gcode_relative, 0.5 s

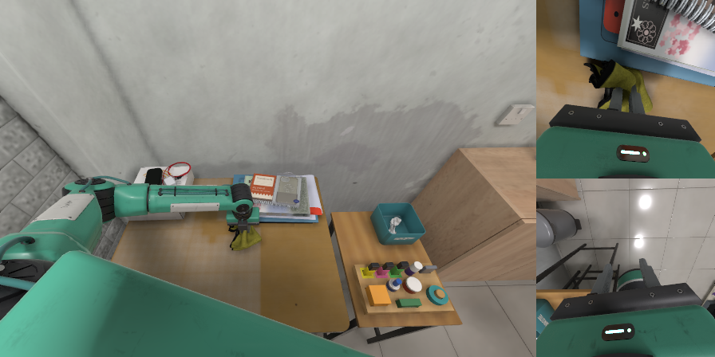R 375 -695 118, 1 1 -100, -89 -46 -1, 50. L 490 227 19, 1 2 -100, 32 -95 -1, 12. Base. Head 17 49. Camera 125 22 779, 63 20 -75, 29 -96 0

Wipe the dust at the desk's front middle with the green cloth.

T1 G91 G1 X0.7 Y-0.4 Z-0.6
T2 G91 G1 X-29.5 Y-58.4 Z-0.4 A0.0 B0.0 C0.0 S6.3
